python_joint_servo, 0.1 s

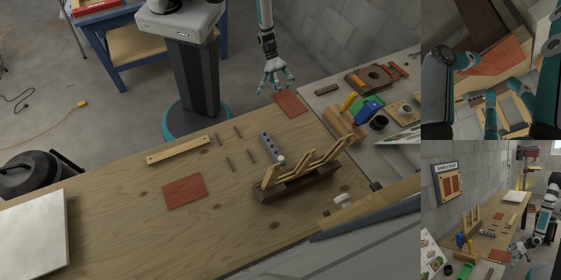R joints -109 63 104 -106 40 163, 31 571 40, 47 52 -71, 48 52 71, 54, tips 0 -37 146, 108 -35 133, 20 28 146, -20 28 146, -110 -36 132. Torso joints 812. Base. Camera 884 621 906, -44 -26 -86, -40 91 -7
arm.servo_j([-1.896, 1.099, 1.815, -1.854, 0.697, 2.837])
arm.gripper.move(0.054)
arm.move_thumb(0.000, -0.037, 0.146)
arm.move_index(0.108, -0.035, 0.133)
arm.move_middle(0.020, 0.028, 0.146)
arm.move_ring(-0.020, 0.028, 0.146)
arm.move_little(-0.110, -0.036, 0.132)
torso.move(0.812)
base.move(0.000, 0.000, 0.000)

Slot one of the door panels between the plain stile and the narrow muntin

arm.servo_j([-1.897, 1.164, 1.776, -1.916, 0.698, 2.876])
arm.gripper.move(0.060)
arm.move_thumb(0.000, -0.038, 0.147)
arm.move_index(0.113, -0.037, 0.129)
arm.move_middle(0.022, 0.030, 0.146)
arm.move_ring(-0.022, 0.031, 0.147)
arm.move_little(-0.113, -0.036, 0.130)
